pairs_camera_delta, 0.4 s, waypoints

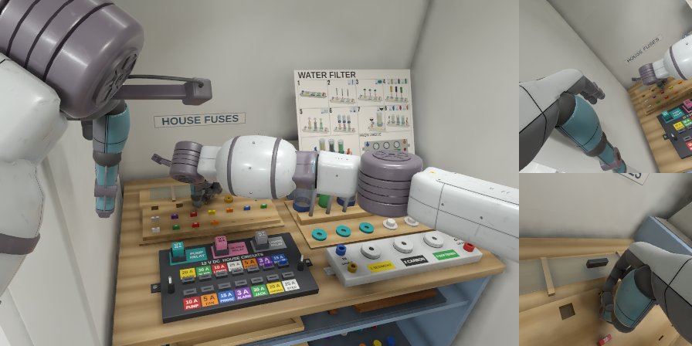R -164 87 1044, -16 78 60, 49 -46 74, 0, tips 24 46 133, 28 66 135, 9 54 90. L -207 -14 460, -26 72 65, 32 70 -64, 119, tips 22 14 152, 30 -130 154, 6 -130 154. Base. Camera 650, 7 -85 -52

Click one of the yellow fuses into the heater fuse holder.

R: position x=+1 y=-17 z=-11 grip=+1 thumb thumb_x=+1 thumb_y=+4 thumb_z=-2 index index_x=+1 index_y=-5 index_z=-2 middle middle_x=+0 middle_y=+0 middle_z=-6 | L: position x=+0 y=+0 z=+0 | base forward=+0 left=+0 turn_left=+0.0
